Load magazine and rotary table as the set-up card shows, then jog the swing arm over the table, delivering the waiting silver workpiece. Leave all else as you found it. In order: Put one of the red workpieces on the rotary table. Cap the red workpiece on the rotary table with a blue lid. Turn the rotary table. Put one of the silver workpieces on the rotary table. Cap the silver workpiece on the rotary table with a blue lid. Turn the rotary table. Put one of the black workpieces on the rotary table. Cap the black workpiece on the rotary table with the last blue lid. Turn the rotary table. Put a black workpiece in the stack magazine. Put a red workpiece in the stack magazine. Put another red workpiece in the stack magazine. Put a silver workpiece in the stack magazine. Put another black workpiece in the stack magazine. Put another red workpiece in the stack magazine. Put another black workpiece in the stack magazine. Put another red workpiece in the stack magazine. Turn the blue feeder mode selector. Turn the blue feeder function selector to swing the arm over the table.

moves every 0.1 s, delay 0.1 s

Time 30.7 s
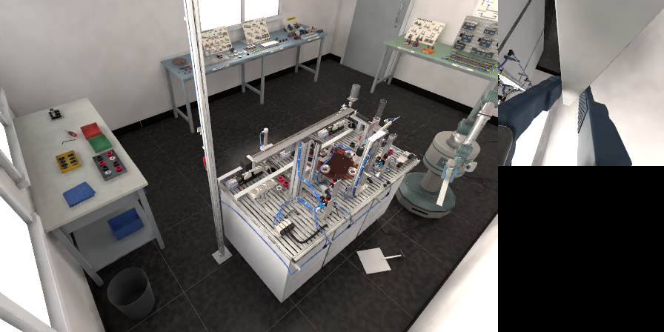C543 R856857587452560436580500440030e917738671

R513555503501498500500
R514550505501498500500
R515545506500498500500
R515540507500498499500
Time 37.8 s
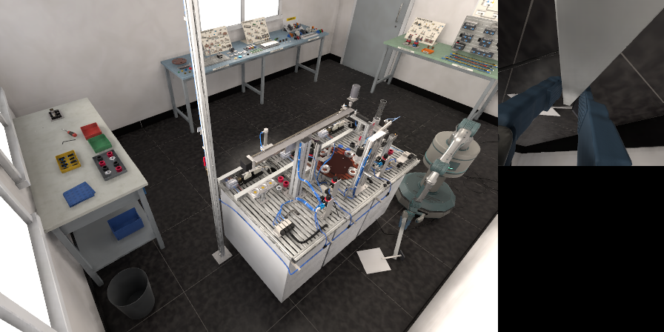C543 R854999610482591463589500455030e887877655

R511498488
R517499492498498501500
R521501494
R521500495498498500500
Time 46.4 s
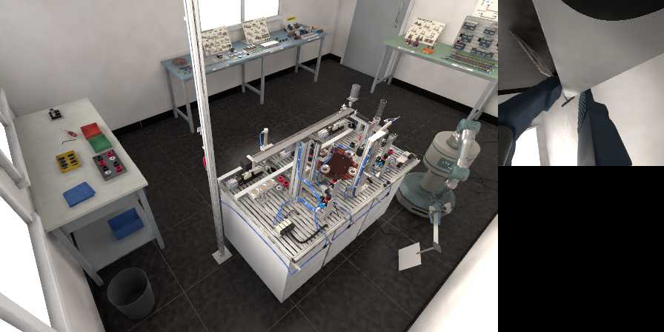C543 R909992599478543412585465462030e913873634

R514502503504494511500
R515503502504495510500
R518506502504495510500
R520508502504494511500
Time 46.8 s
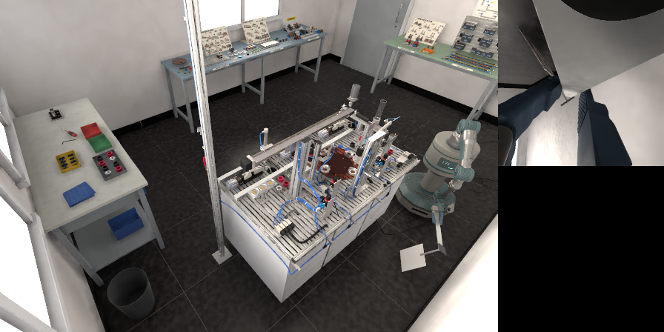C543 R915994599479548415591479465030e921872631

R521510502503494511500
R522510500503495510500
R523511499503495509500
R523512498503495507500
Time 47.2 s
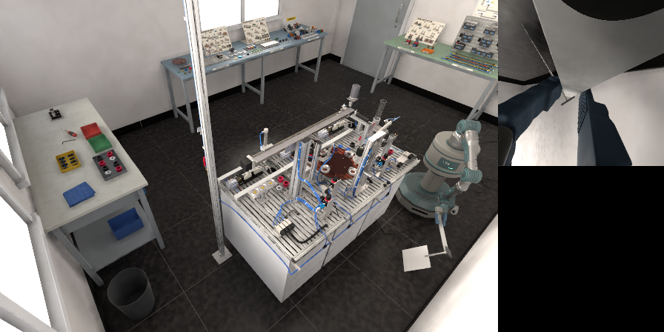C543 R925999600478553418596495471030e935874628

R522514497503497505500
R521515496502498502500
R519515495502498500500
R516515494502499499500
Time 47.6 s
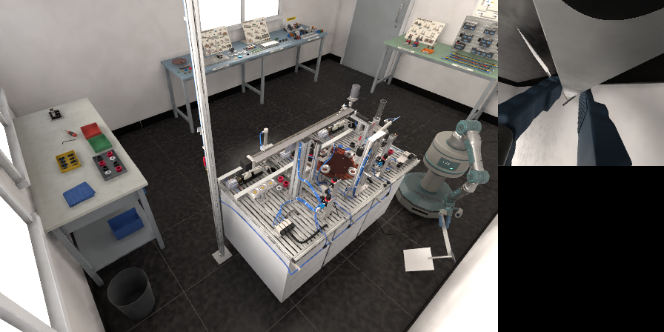C543 R934999598479560423597500474030e947876628

R511515493503500499500
R505515492504500499500
R502513491505500499500
R501511491504500499500
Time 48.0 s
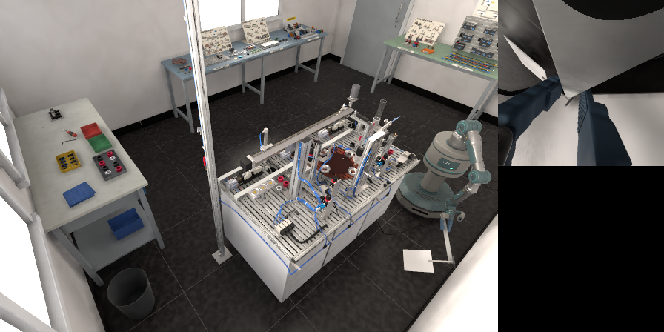C543 R937999594481567429597500474030e949877629

R502512493506500499500
R501513492507500498500
R500511492508500498500
R500510493508500498500
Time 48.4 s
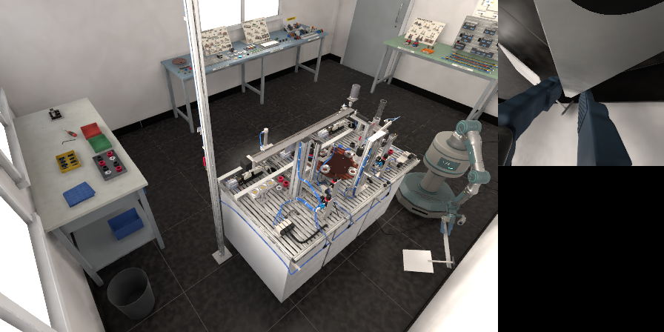C543 R937999591482575436597501474030e948878629

R499509492508500498500
R498508495507500498500
R497504503505500498500
R497501512
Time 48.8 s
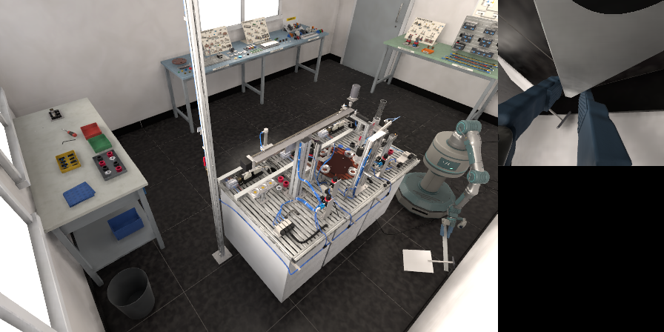C543 R937999589484581444597501474030e946878629

R498500519501500499500
R501499522501500499500
R504497524
R506497525501500500500
